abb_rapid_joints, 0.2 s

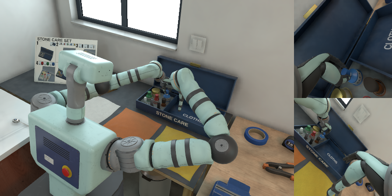R joints 96 94 -47 124 -123 105 -157, 460 -267 231, 0 0 -100, 100 0 0, 81, tips 13 -10 103, 18 89 104, 3 90 105. L joints 97 12 -44 46 70 -85 53, 695 -62 91, 3 1 -100, -94 34 -3, 12, tips 13 -27 104, 17 -53 105, 4 -50 105. Torso joints 176. Base. Camera -350 -564 849, 70 43 -57, 54 -84 3
T_ROB_R: MoveAbsJ [96.1,94.0,-46.8,124.0,-123.0,105.3,-156.6], vmax, fine, tool0;
T_ROB_R: g_MoveTo 80.6;
T_ROB_R: Set_thumb [12.6,-10.4,103.3];
T_ROB_R: Set_index [17.8,89.0,104.3];
T_ROB_R: Set_middle [3.4,89.6,105.3];
T_ROB_L: MoveAbsJ [97.4,12.3,-44.0,46.4,70.0,-85.3,52.6], vmax, fine, tool0;
T_ROB_L: g_MoveTo 11.6;
T_ROB_L: Set_thumb [12.7,-27.1,103.7];
T_ROB_L: Set_index [17.3,-52.8,105.1];
T_ROB_L: Set_middle [3.9,-49.8,104.9];
Set_torso [176.0];
Set_base [0.0,0.0,0.0];

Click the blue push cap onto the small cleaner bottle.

T_ROB_L: MoveAbsJ [97.0,12.3,-44.2,46.9,69.8,-85.2,52.9], vmax, fine, tool0;
T_ROB_L: g_MoveTo 0.0;
T_ROB_L: Set_thumb [14.8,-48.6,94.6];
T_ROB_L: Set_index [16.7,-36.7,98.8];
T_ROB_L: Set_middle [4.1,-42.8,101.5];
